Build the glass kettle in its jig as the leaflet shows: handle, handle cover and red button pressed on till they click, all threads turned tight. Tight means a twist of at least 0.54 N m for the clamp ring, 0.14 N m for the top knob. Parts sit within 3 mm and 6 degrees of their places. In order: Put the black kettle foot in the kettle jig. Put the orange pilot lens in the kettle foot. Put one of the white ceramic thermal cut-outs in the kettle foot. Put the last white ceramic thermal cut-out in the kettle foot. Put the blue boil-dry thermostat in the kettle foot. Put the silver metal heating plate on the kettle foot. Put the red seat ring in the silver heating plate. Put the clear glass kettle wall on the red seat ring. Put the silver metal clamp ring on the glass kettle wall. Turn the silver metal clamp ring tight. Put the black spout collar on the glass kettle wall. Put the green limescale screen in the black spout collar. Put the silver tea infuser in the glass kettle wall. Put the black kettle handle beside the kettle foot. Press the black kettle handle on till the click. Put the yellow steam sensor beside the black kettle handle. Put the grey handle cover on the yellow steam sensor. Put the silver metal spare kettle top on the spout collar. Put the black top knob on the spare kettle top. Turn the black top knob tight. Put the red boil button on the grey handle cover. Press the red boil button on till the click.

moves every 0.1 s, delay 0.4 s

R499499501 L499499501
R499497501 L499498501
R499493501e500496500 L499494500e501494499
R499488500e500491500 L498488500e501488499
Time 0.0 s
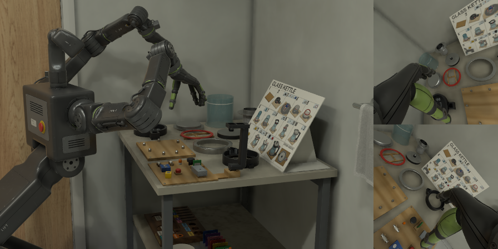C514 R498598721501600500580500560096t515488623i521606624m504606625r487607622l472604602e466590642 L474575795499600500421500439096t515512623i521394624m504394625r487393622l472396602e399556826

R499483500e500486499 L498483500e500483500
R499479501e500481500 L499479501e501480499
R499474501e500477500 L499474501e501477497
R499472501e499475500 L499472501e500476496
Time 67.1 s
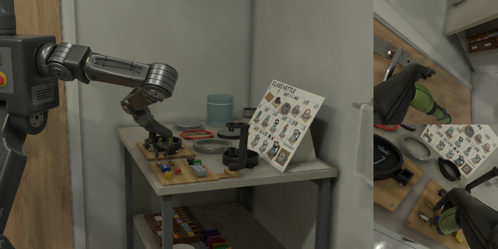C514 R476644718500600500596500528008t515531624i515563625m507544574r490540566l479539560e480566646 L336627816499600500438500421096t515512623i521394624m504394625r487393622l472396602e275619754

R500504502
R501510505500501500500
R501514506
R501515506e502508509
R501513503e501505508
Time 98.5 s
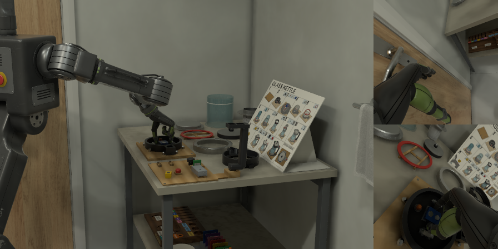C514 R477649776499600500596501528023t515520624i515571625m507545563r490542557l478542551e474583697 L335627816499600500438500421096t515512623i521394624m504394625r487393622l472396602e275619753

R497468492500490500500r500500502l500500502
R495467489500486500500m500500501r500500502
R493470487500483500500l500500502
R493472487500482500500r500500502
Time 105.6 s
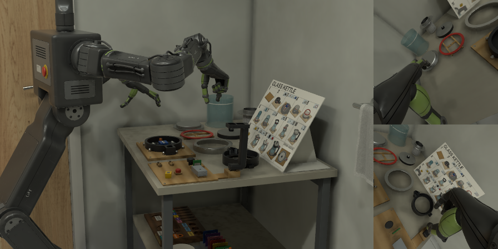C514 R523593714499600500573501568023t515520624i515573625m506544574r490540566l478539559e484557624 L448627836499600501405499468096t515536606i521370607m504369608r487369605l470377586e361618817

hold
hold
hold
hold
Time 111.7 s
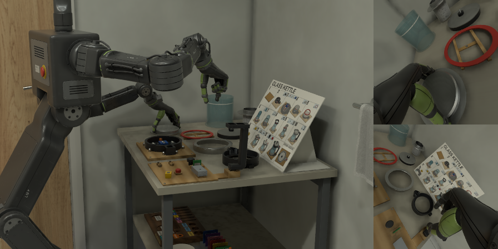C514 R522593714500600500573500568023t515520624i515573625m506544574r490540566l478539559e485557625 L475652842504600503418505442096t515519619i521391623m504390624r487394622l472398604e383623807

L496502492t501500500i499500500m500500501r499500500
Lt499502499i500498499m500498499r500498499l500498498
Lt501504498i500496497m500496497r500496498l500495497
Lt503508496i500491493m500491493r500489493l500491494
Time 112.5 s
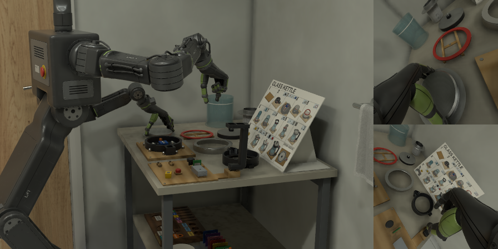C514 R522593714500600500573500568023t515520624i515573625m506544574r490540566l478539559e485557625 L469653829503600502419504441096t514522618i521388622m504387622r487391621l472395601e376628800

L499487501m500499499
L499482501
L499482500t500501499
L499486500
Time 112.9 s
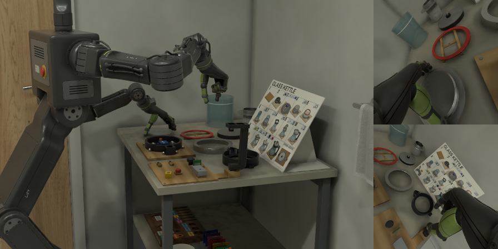C514 R522593714500600500573500568023t515520624i515573625m506544574r490540566l478539559e485557625 L469653828503600502419503441096t514526616i521379614m504379616r487381614l472385594e376628800

hold
hold
hold
hold
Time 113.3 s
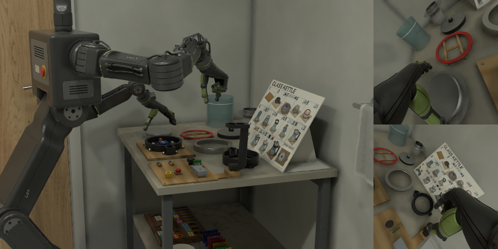C514 R522593714500600500573500568023t515520624i515573625m506544574r490540566l478539559e485557625 L469646828503600502419504441096t516528614i521378614m504378615r488377611l471381591e378627801

hold
Lt500499501i499502502m500507502r500502501
Lt500495504i497507505m500537502r499524506l500507506
Lt501489507i495513508m501567483r500563495l503539516
Lt498486508i496514508m502567463r502576469l506571500
Lt501489506m503542459r503556452l507571468
Li499506502r502523463l505543456
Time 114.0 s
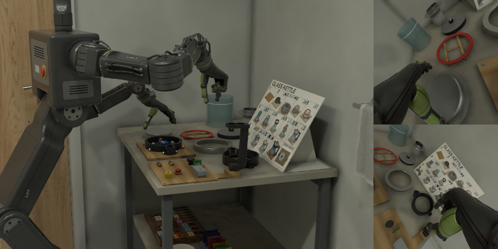C514 R522593714500600500573500568023t515520624i515573625m506544574r490540566l478539559e485557625 L469646829503600502419504441096t515528614i521378614m504379615r488377611l471381590e378627801

Lt501497501r501505480l502511467
Lm500501496l500500488
Lm500500498r500500496
Rt500495500i500505500 L499498501t500492502i500507502r500500498l501500498
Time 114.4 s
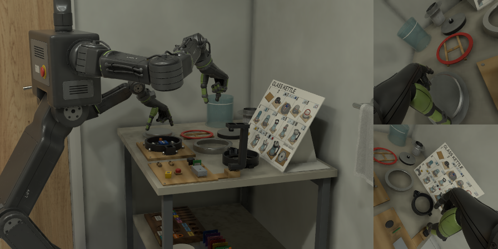C514 R522593714500600500573500568023t515520624i515573625m506544574r490540566l478539559e485557625 L469646828503600502419504441078t514515622i516392623m506453585r489455587l477450594e378627801

R498495503t500483500i500517500 L498494502t500490501i500512502
R496492507500499500500t500472500i500528500 L495490504499499500500
R493497517502496500500t500472499i500527498 L490491511498498499500t500495500i500507500
R489507528503494500500 L484494518496496498500i499501500
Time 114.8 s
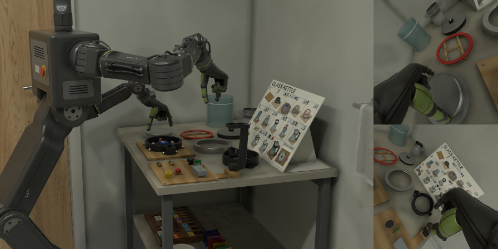C514 R522593714500600500573500568023t515520624i515573625m506544574r490540566l478539559e485557625 L469646828503600502419504441072t515512623i515395623m506456574r490460567l478461561e378627801

R485515538503493500500 L479497523495496498500t500493501i500506501m500500499r500500499l500499499
R482518545504492500500 L478498524494496498500t500497500i499500500m499500500r500499500l500499500
R482519548505491500500 L482499520495496498500
R482519548505491500500 L487499513497497499500m500500501r500500501l500500501
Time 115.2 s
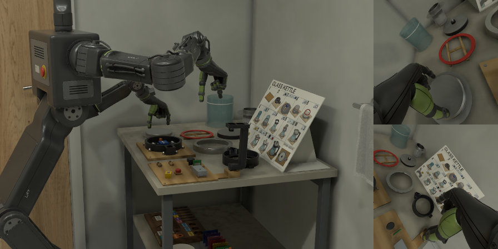C514 R521591717499600501571500570062t515495625i515601625m506544574r490540566l478539559e486557627 L468643830503600501420503440056t516502624i516407625m506456574r490460566l479461560e378626803

R482519547505491499500e515513536 L493499507i500499500
R482520547505491499500
R483519548505491500500
R482519547505490500500
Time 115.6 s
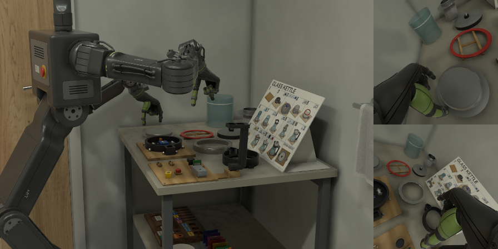C514 R515599736499600506563496578071t515488623i515603624m506544574r490540566l478539559e493562638 L460642840507600493424501435051t516498624i515409625m506456574r490459566l479460559e372625805

R482519547505490500500
R483520547505491500500
R483519547505491499500e501516540
R482519547505491499500e499514540 L499499499
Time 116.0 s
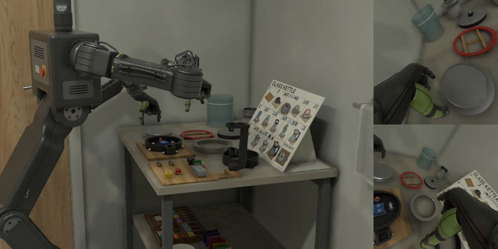C514 R508608757498599512551491585071t515488623i515603624m506544574r490540566l478539559e499569654 L458642841507600493425500434052t516499624i515407625m506456574r490460567l479461560e371625806

R483519548505491500500
R483520547505491500500
R483520547505491500500
R483519547505491500500
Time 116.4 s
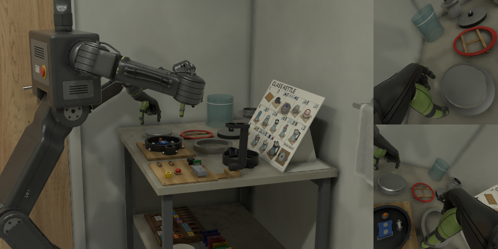C514 R500617778496598518539485591071t515488623i515603624m506544574r490540566l478539559e500576671 L458642841507600493425500434052t516499624i515408625m506456574r490460567l479461560e371625806

R484519547505491499500
R484520546505491499500e483506544
R485518544505492500500e481503543
R487515539505493500500e480503540
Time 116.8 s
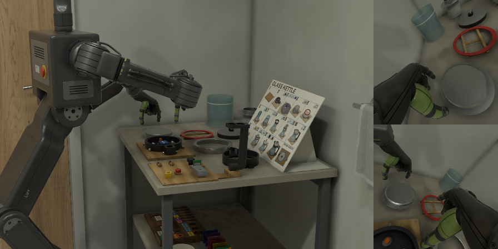C514 R493626799493597523525479594071t515488623i515603624m506544574r490540566l478539559e497583689 L458642841507600493425500434052t516499624i515408625m506456574r490460567l479461560e371625806

R490512529504495500500
R494507519503497500500
R498502509502498500500
R499500502
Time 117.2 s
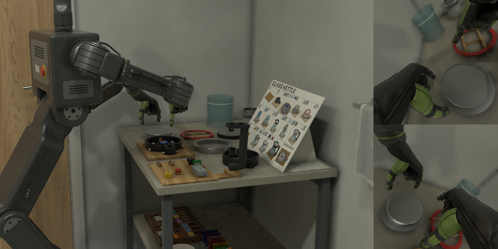C514 R486635819489595528512473596071t515488623i515603624m506544574r490540566l478539559e490586707 L458642842507600493425500434052t516499624i515408625m506456574r490460567l479461560e371625806

hold
hold
hold
hold
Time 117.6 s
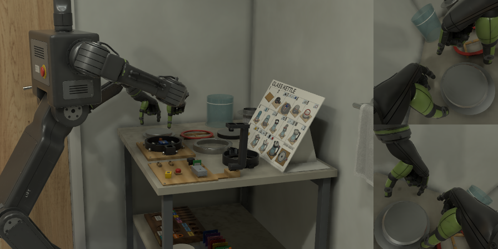C514 R483639829487594531506470595071t515488623i515603624m506544574r490540566l478539559e484587717 L458642842507600493425500434052t516499624i515408625m506456574r490460567l479461560e371625806

R500499498
R500498497 L500499498
hold
hold
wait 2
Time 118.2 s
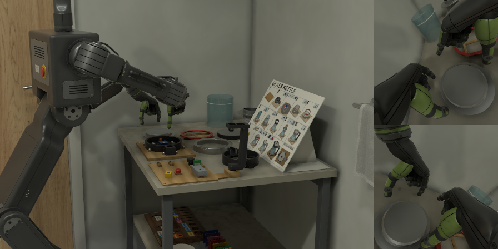C514 R483639829487594531506469595071t515488623i515603624m506544574r490540566l478539559e484587717 L458642842507600493425500434052t516499624i515408625m506456574r490460567l479461560e371625806

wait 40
R499508499500500499500 L501506498499500500500
R499516499 L502514497
R498517500 L502516497
R498513501 L501513497
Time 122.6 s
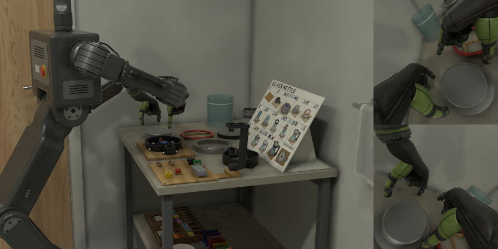C514 R483639829487594531506469595071t515488623i515603624m506544574r490540566l478539559e484587717 L458643841507600493425500434052t516499624i515408625m506456574r490460567l479461560e371625806

R497509501 L501509496
R497505501 L503505495
R496502501 L503503495
R497501501 L503502495
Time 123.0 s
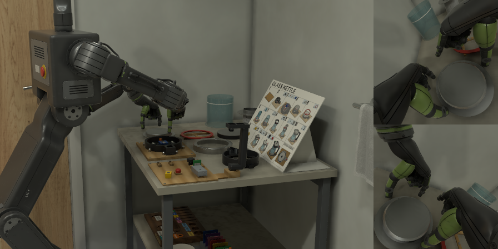C514 R483645829488594531506470595071t515488623i515603624m506544574r490540566l478539559e482590718 L459648841507599491425499434052t516499624i515408625m506456574r490460567l479461560e370626804

R498501501 L502501496
R498502501 L502501497
R497501501 L502501496i501501500
R496500501t501502501 L502501495t501496500
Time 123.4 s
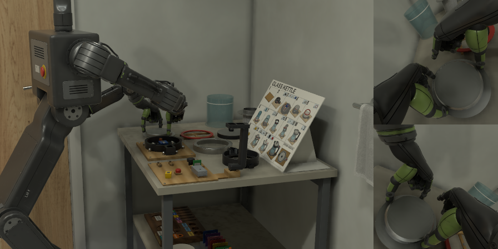C514 R481648830488594531506469595071t515487623i515603624m506544574r490540566l478539559e479592720 L460651839506599492425499434052t516499624i515408625m506456574r490460567l479461560e370627803

R496500502t502503501 L503501495t502492501i501506501m500500498r500500498l500500498
R496500502t504504501 L503500495t503489501i501510501m500500497r500500497l501500497
Rt505506502
Rt506507503 Lt505489501m500500497r500500497l501499497
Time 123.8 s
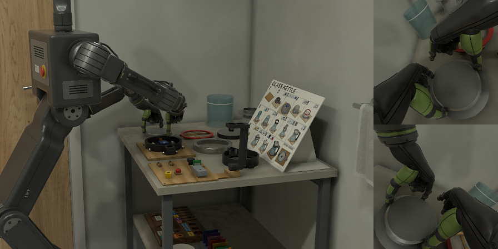C514 R481649831488594531506470595073t513485622i515603624m506544574r490540566l478539559e478592721 L461652838507599492425500434053t514500624i514407625m506456574r490460567l479461560e371627802

Rt507508503 Lt506490501m500500497r500500497
Rt508509503 Lm500500497l500500498
R497498500 L501499496m500500497r500500497l500500498
R497493498t509510503 L502494494
R498485494502502501500t509511503 L502486490500501499500t506490501m500500497r500499497l500499498
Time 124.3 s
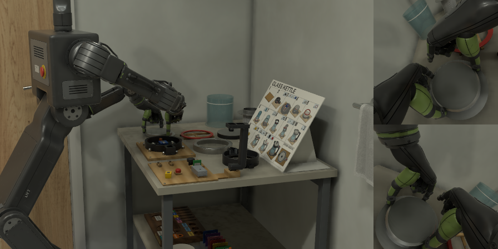C514 R480649832488595530506470595075t511484621i515604624m506544574r490540566l478539559e477592722 L461652838507599492425500434052t512498624i513407625m506456571r490460563l479460557e371627802

R499477483502503501500 L504478480500503499500
R499473472501504501500t510510503e527489469 L506474469500504500500m500500497r500499497l500499498
R501471466501505501500t510507502 L507473463500505500500
R501473463501506501500t510506501 L508474460499506499500
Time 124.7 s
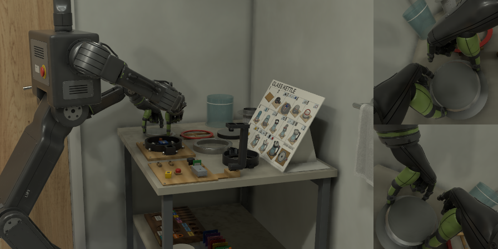C514 R481648831489595530505471595074t512485622i515604624m506544574r490540566l478539559e478592721 L461651838506599492425499434052t512498624i513407625m506456568r490460560l479460554e372627802

R501480460501506501500t510505501 L508482458499506499500t507490501m500499498r500499499l500499499
R502488458501507501500t510504501 L508490455499506500500
R502494456501507501500 L508497453499507500500
R502497455501507501500t510504501 L509499452499507500500i502509501r499499499e507502491
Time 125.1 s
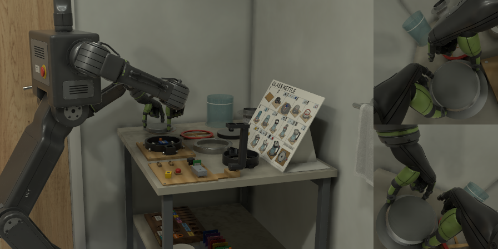C514 R482639821490595531510470595072t513487622i515604624m506544574r490540566l478539559e489588708 L463642828506600493422500437052t512498624i513407625m506456565r490459557l478459552e374627801

R502499455501507501500t510504501 L509500452500507500500e506500497
R502499456501507501500 L508499454500507499500e507498502
R502499459501506501500 L507500457499506499500e508498502
R501499464501506501500 L506500461499505500500e509499497
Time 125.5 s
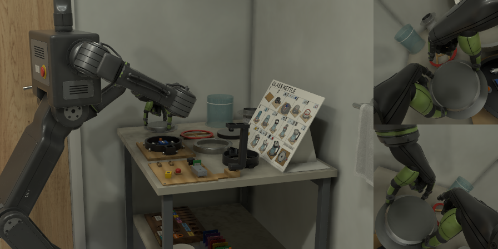C514 R485634803493595532518470594072t514487622i515604624m506544574r490540566l478539559e493592689 L466637812506599492417500444052t512498624i513407625m506455563r490458556l478458551e378629796

R500501475t508505501 L505502471499504500500e507500496
R498502486501503501500 L503503481e503500500
R497501496t507505501 L501502490
L500500495499501499500
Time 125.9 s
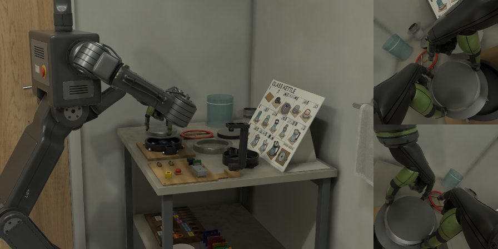C514 R487635783496595532526470592072t515486622i515604624m506544574r490540566l478539559e493594670 L469638794505600492412500452052t512498624i513407625m506455563r490458556l478458551e380629796

hold
Rt507504501
R497496502
hold
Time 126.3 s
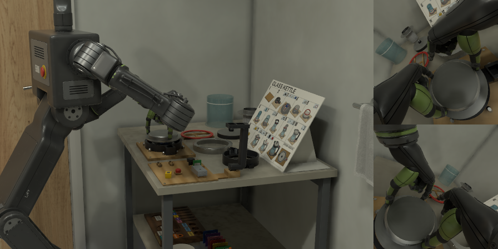C514 R488637775497594533530470590072t514487622i515604624m506544574r490540566l478539559e491595662 L471639786504600491411500455052t512498624i513407625m506455563r490458556l478458551e382628796

Rt506505501
hold
hold
hold
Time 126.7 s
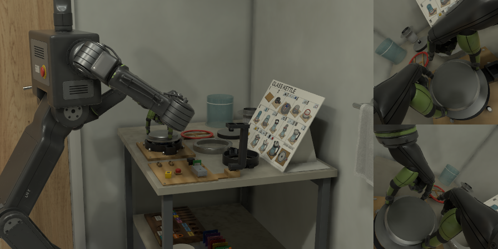C514 R488637775497595532530470591072t513487622i515604624m506544574r490540566l478539559e491595662 L471639786505599491411500455052t513498624i513407625m506455563r490458556l478458551e381628796

hold
hold
hold
Rt507504501
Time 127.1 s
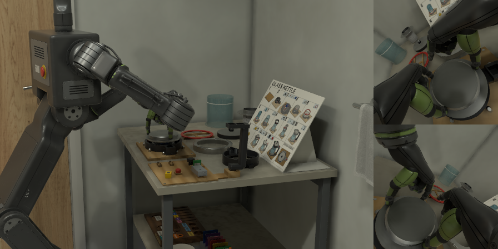C514 R488637775497595532530470590071t512488622i515604624m506544574r490540566l478539559e491595662 L471639786505599491411500455052t514498624i512407625m506455563r490458556l478458551e381628796

hold
Lt504491500r500499500
hold
hold
hold
hold
hold
Lt503491501
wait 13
Lt502491500i503510501
hold
Rt507504501
hold
hold
hold
hold
hold
hold
hold
Lt505492501
hold
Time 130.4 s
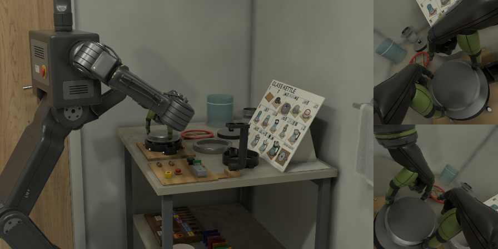C514 R488637775497595532530470590072t512487622i515604624m506544574r490540566l478539559e491595662 L471639786505599491411500455051t512497624i513408625m506455563r490457556l478458551e381628796

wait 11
Rt507504501
hold
hold
hold
hold
hold
hold
hold
hold
hold
R497501502502500501500 L500501497500501500500
R497504502 L500504497501501501500t505493501i503508501m500500501
R497505502502501501500 L500505497t504494501i502507501r500500501l501501501
R497503502t507505501 L500504497m500500502r500501501
R498501500 L499502498i502506501r500501502
R499499498 L498499500m500501502l500501501
R499498498 L498498500t504494500
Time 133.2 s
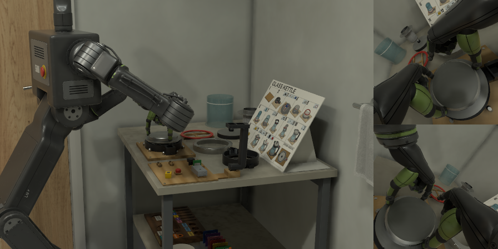C514 R488638775496594533530469590072t512487622i515604624m506544574r490540566l478539559e491595662 L471641786503600492411499455051t513498624i513408625m506455563r490457556l478458551e381628796

Lt503495500r500500501
Lm500500501l501500501
Rt504503501
Lm500500501r500500501
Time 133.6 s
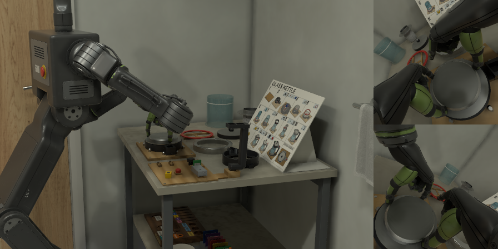C514 R488640774496594534531469590070t515489622i515604624m506544574r490540566l478539559e490596661 L471642786503600492410500455051t514498625i513408625m506456565r490458558l478459552e381628796

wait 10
Rt503502500
hold
hold
Rt503503501
Rt504503501
hold
hold
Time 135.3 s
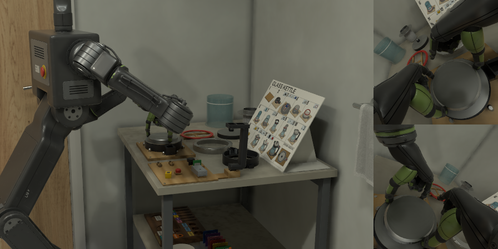C514 R488640774496594534531469590069t515490622i515604624m506544574r490540566l478539559e490596660 L471642786503600492410500456051t514498624i514408625m506456567r490458559l479459554e380628796

hold
hold
hold
hold
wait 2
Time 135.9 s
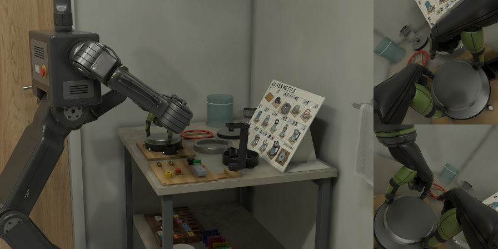C514 R488640774496594534531469590069t515490622i515604624m506544574r490540566l478539559e490596660 L471642786503600492410499456050t514497624i514409626m506456567r490458559l479459554e380628796

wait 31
R499499502500500502500 L500499499500500501500
R500500501 L501500499500500502500t502496500i501503500
R501500499501500502500 Lt500499500i500501500
R501499497 L500499499t500501500i500499500
R501498496 L498498501
R501497496 L497497503
R500495497 L497496504
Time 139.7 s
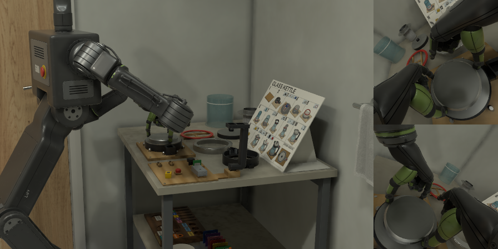C514 R489640774494594534531469590069t515490622i515604624m506544574r490540566l478539559e490595661 L471642787501600492411498455050t514497624i514409625m506456567r490458559l479459554e381628796

R500493498t498497500 L497494505t500501500i500501500m500500502r500501502l500500501
R500489498t497496500 L497489505t501501500i501501500m500500505r500500502l500500503
R501485498t497507502i500495501 L497485505t501497500i501503500m500500507r500502506l500502506
R502484500499501500500t498511501i500488501 L500484506499500500500t501494501m500500505l500501504
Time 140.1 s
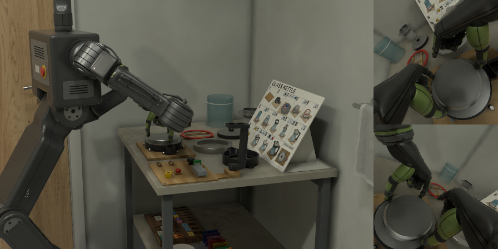C514 R490640772493594535531469590067t519492623i515604624m506544574r490540566l478539559e490595659 L471642787502600492410498456051t514498624i514408625m506456567r490458559l479459554e381628796

R504486505499503501500t499509501i500488501 L503486509498499499500t501497500m500500503r500501504l500501503
R511491514499506504500t499505500i500492499 L510492519497498498500
R520495523498509506500t500505500i500499499e507498526 L517498532496497497500t500501500
R526498531497512508500t500504500i500499500e507499535 L523503542495496496500
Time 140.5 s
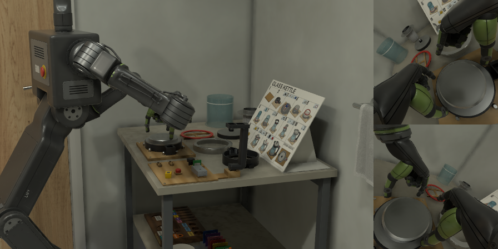C514 R490635772494594535532469590064t516493624i515600625m506544574r490540566l478539559e491593658 L470637789502600492410498456050t515498624i515410625m506456572r490459563l478461558e382627798

R530500535496514509500t500507500i500496500m500500497r500500498l501500499e504501541 L525506548494495495500
R531504536496515509500t500502500i500497500m500499500r499500500l501500500e501502543 L526508549493495495500
R530509535497515509500t500505500i500494500m500500498r500500498l500500499e498502545 L526509549494495494500
R530515534497516508500t500499500i500502500m500500502r500500501l500500501e494502546 L526509549494495494500
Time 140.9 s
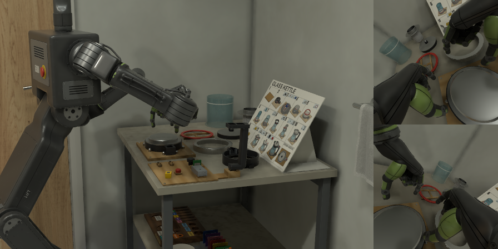C514 R497632779491594533543474586050t515502624i515591625m506544574r490540566l478539559e493591664 L476635799505599487412498453047t515495624i515411625m506456574r490460566l478461559e385626801

R530520533497515508500i500502500m500500501 L525509548494495494500
R529521531497514508500 L524508546495496495500
R525519527498512507500 L521508540496496495500
R518514520498509505500 L516505530497496496500
